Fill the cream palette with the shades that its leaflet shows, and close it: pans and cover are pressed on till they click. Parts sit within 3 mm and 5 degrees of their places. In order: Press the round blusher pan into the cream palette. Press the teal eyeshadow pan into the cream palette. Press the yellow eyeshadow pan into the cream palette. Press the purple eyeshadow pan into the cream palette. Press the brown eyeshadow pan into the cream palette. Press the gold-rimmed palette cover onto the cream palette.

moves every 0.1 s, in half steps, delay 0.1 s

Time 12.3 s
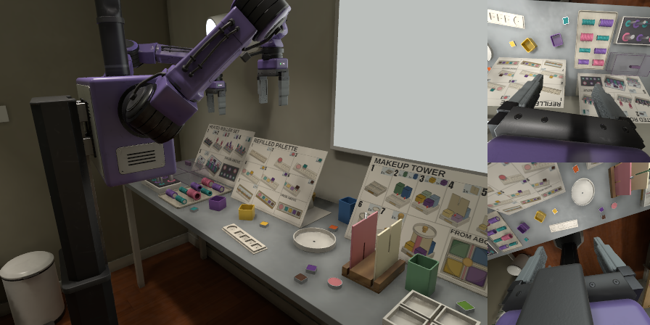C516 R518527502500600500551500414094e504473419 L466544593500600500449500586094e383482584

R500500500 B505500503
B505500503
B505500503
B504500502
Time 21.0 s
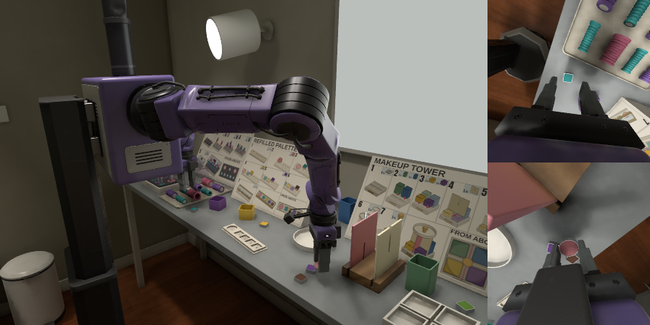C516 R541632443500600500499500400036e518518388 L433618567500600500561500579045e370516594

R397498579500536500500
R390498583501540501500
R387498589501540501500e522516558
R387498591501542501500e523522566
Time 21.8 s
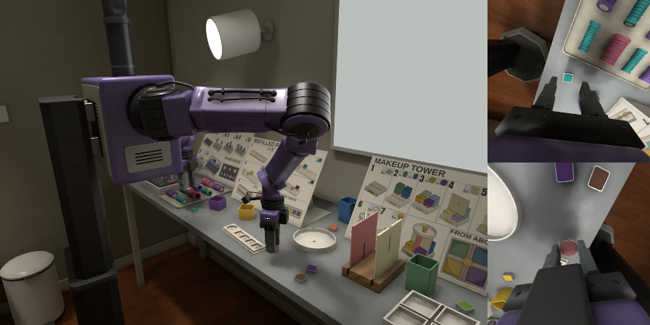C516 R511631468500600500460500408036e524521404 L433618567500600500561500579045e370516594

R405496608500544500500
R410496614503542500500
R419494619503542500500
R426494623503540500500
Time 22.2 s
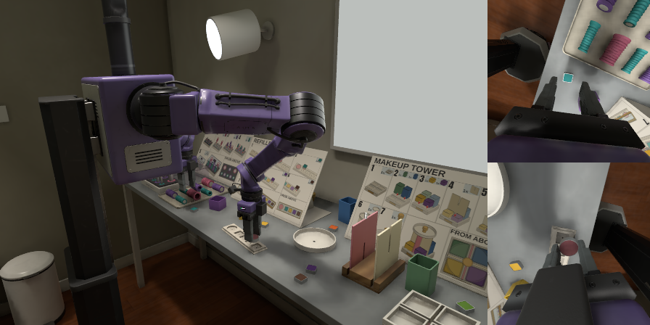C516 R495631486500600499439500421036e525528424 L433618567500600500561500579045e369516594

R433494627501540501500
R438496629500540500500
R442498624500540500500
R451512609501534499500
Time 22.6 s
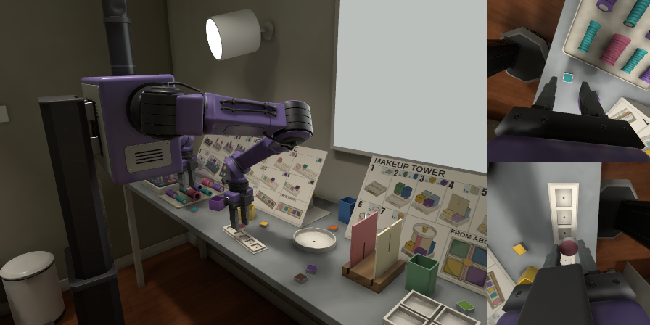C516 R486630505500600499423499436036e521534442 L433618567500600500561500579045e369516594

R461526587503528500500
R474536556
R488536530
R496526510
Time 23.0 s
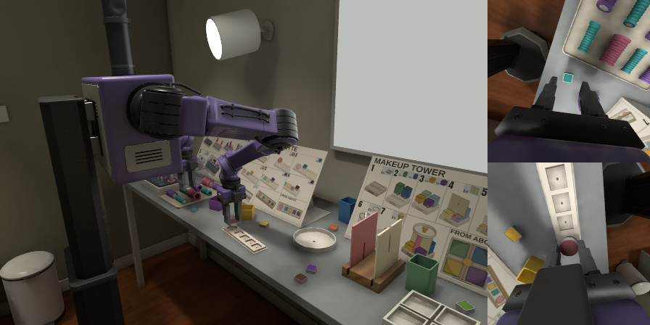C516 R480634517500600500416500446036e516539452 L433618567500600500561500579045e369516594

hold
hold
R500502500
hold
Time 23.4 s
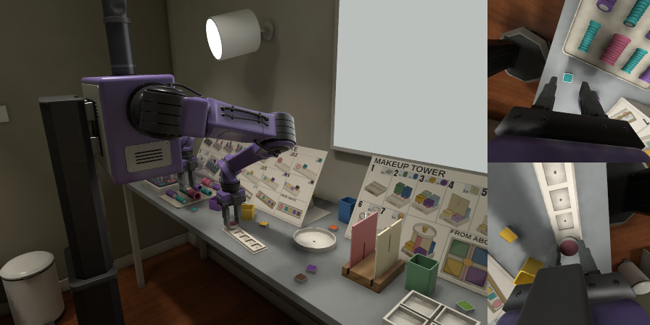C516 R480636517500600500416500446036e515540452 L433618567500600500561500579045e369516594

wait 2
R499502499
R497502500
R496506499
R497508500
R497510500e496514499
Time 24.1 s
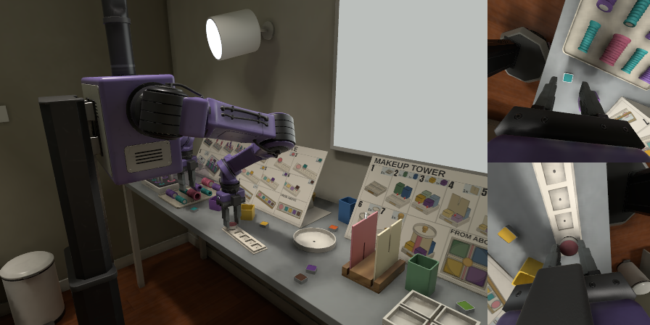C516 R480637517500600500416500446036e515541452 L433618567500600500561500579045e369516594

R500512500
R500512500
R501516499
R501518499
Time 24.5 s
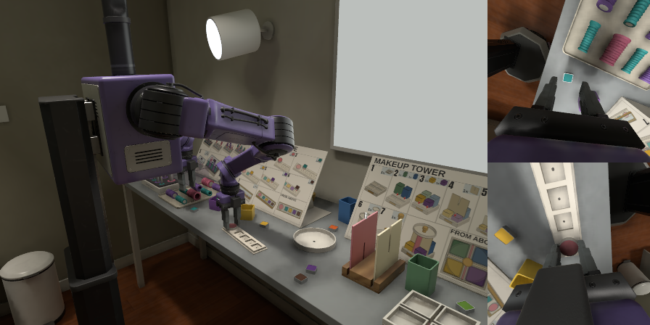C516 R480639517500600500416500446036e514543452 L433618567500600500561500579045e369516594

R500520500
R500526500
R500530500
R501530499
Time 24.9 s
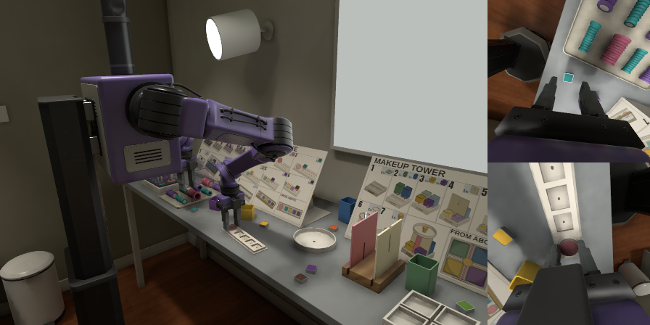C516 R480640517500600501416500446037e514544452 L433618566500600500561500579045e370516594

hold
R501524499500500500490
R501522499500500500490
R501514499500500500490
R501504499
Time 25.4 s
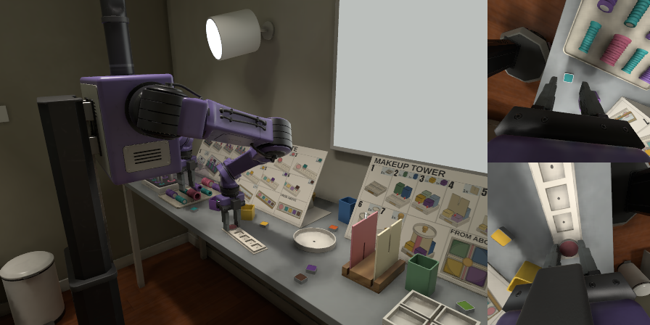C516 R480640517500600500416500446036e514544453 L432618566500600500561500579045e370516594

R501496499
R501492499
R501490499
hold
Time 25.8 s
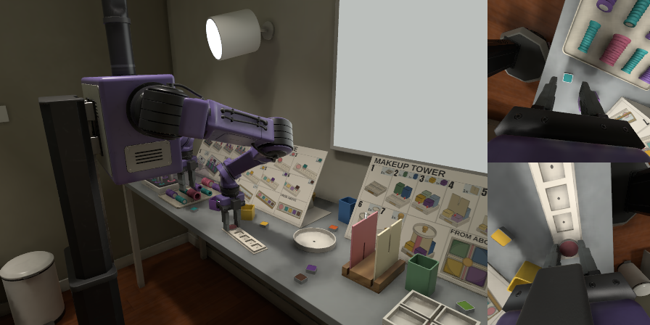C516 R480640517500600500416500446036e514544452 L433618567500600500561500579045e369516594

hold
hold
hold
hold
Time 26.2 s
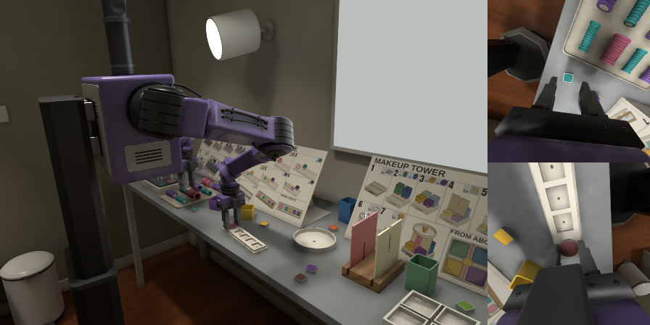C516 R480639517500600500416500446036e514543452 L433618567500600500561500579045e369516594

hold
R499506499
R500510500
R500512500
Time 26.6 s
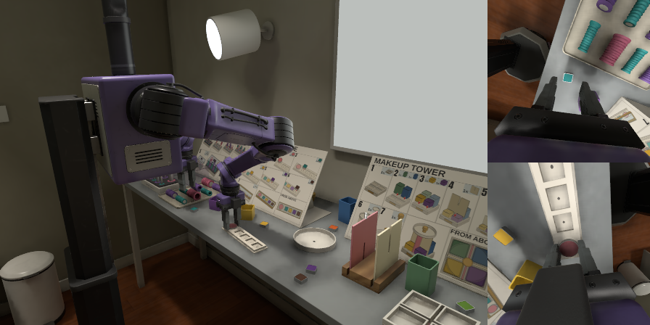C516 R480639517500600500416500446036e514543452 L433618567500600500561500579045e369516594

R500508500500500500518
hold
hold
hold
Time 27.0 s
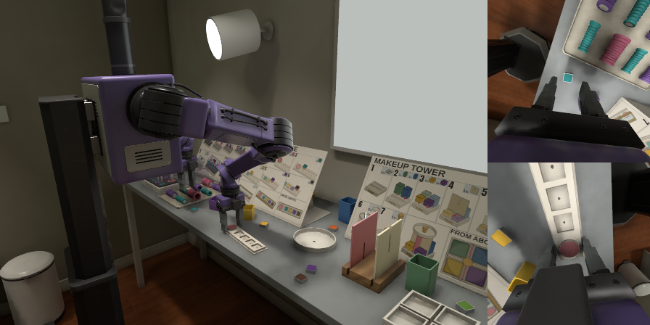C516 R480641517500600500416500446054e514544452 L433618567500600500561500579045e369516594

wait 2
R507468501 L510526496
R518438501500498500500 L520552491
R550422509500490500500 L528572485500502500500
R581428511499478501500 L532576481
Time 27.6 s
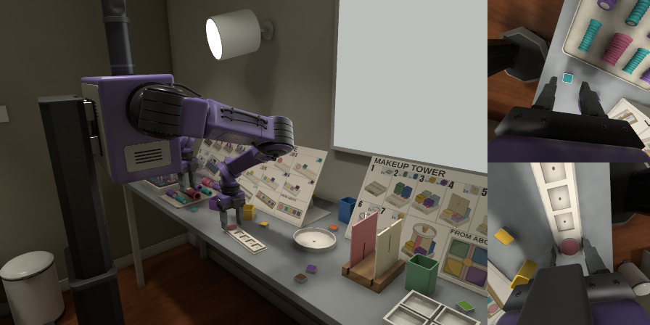C516 R481636517500600501416500445054e516539451 L434622566500600500561500579045e379514596

R609440516499470501500 L528564482
R622448517500466500500 L520548485
R628452520500466500500 L511528491
R629456519500466500500 L506514494
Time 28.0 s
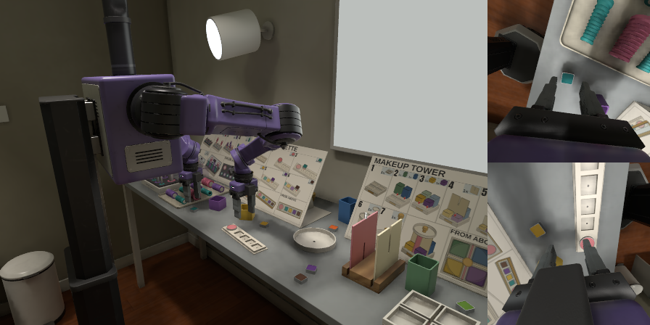C516 R497626519500600500425500434054e519532448 L438632564499600500562500579045e391516597

R631456520500466500500
R629458519500466500500
R618462516500468500500
R602466515500472500500
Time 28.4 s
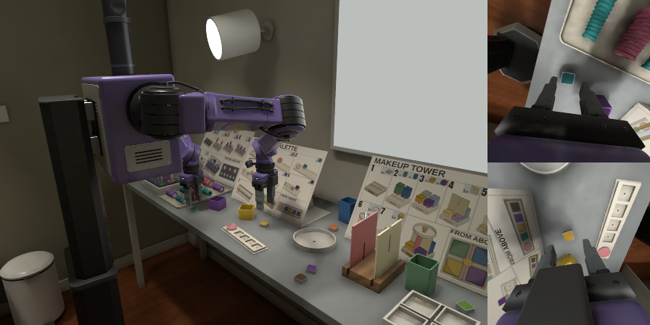C516 R516620522499600500438500421054e520528447 L439633564500600500562500579045e392517597

R577474510500480500500
R554482507501486499500
R531488505
hold
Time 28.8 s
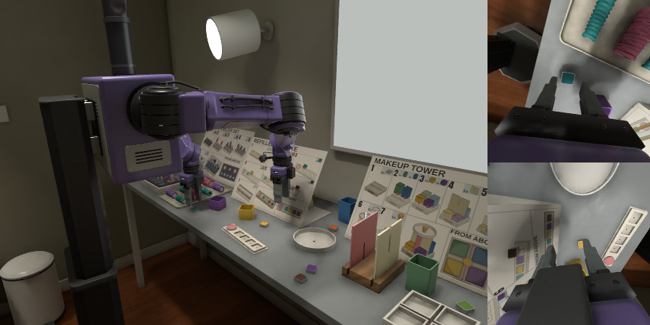C516 R528616524499600500447500415054e520527448 L439633564500600500562500579045e392517597

hold
hold
hold
L499520499e504514501
L497538497
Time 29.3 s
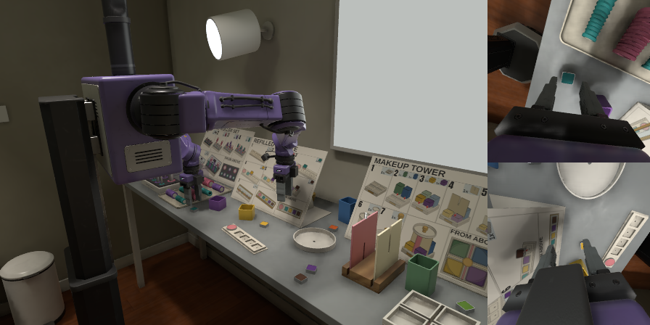C516 R530616524500600500448500415054e520527448 L439633564500600500562500579045e392517597

L496548496
L497542497
L499528499
hold
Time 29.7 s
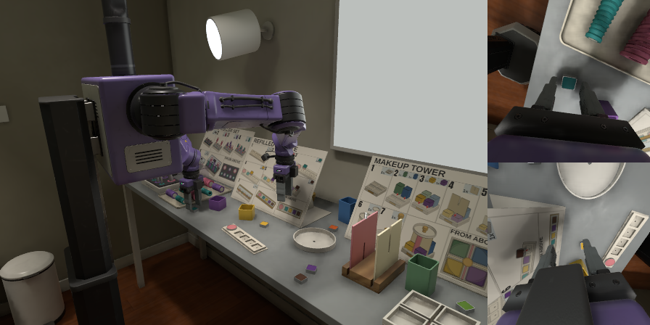C516 R530616524500600500448500415054e520527448 L438639563500600500562500579045e395520597

hold
hold
hold
L500500500500500500460
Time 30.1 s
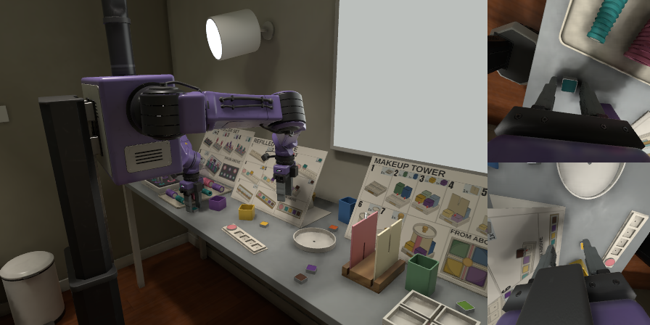C516 R530616524500600500448500415054e520527448 L438641563500600500562500579045e396521597

L500500500500500500460
L500500500500500500460
L500500500500500500490
L500500500500500500490
L500498500500500500490
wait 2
L499500499
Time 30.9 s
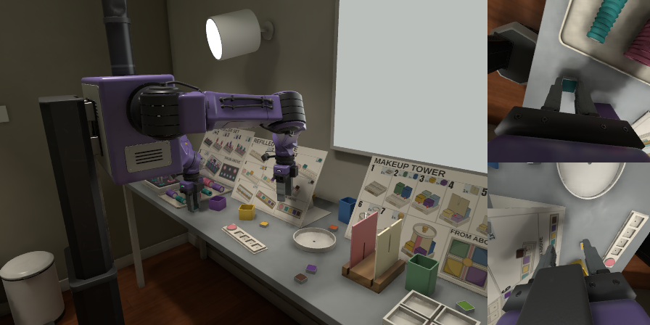C516 R529616524500600500448500415054e520527448 L438641563500600500562500579027e396521597

hold
hold
L500500500
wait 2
L507468493500502500500
L517442480500504500500
L540436452500508500500e525470497
